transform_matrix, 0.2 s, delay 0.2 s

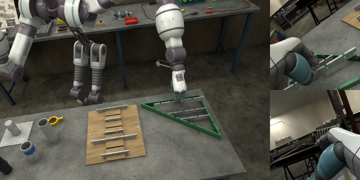R 660 30 487, 39 83 -41, 90 -24 38, 119, tips 21 -14 152, 30 130 154, 6 130 155. L 331 887 68, 3 6 -100, -87 -50 -5, 0, tips 21 -47 153, 34 -67 154, 9 -67 155. Base. Camera 1122 1021 890, -66 -32 -68, -37 92 -8
right matrix: -0.214 0.896 0.389 0.660 0.513 -0.236 0.825 0.030 0.831 0.376 -0.410 0.487; gripper: 0.119; thumb: 0.021 -0.014 0.152; index: 0.030 0.130 0.154; middle: 0.006 0.130 0.155
left matrix: 0.498 -0.867 0.030 0.331 -0.867 -0.496 0.057 0.887 -0.034 -0.055 -0.998 0.068; gripper: 0.000; thumb: 0.021 -0.047 0.153; index: 0.034 -0.067 0.154; middle: 0.009 -0.067 0.155
base: 0.000 0.000 0.000

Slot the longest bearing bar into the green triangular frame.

right matrix: -0.214 0.896 0.389 0.659 0.513 -0.235 0.826 0.030 0.831 0.376 -0.409 0.487
left matrix: 0.498 -0.866 0.032 0.331 -0.866 -0.496 0.057 0.887 -0.034 -0.056 -0.998 0.059; thumb: 0.023 -0.064 0.147; index: 0.032 -0.058 0.152; middle: 0.008 -0.059 0.150
